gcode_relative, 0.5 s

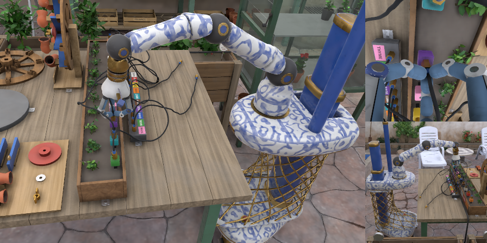R 692 79 133, 11 0 -99, 91 -41 10, 5, tips 0 -8 129, 9 9 133, -9 6 131. Base. Camera 699 933 805, -22 -75 -63, -97 21 9

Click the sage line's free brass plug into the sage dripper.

G91 G1 X-1.0 Y2.4 Z12.8 A0.0 B0.0 C0.0 S18.3
M100 (thumb) 0.0 -3.7 3.1
M100 (index) 3.7 2.6 5.3
M100 (middle) -3.3 1.5 5.4
M100 (base) 0.1 -0.2 -0.1
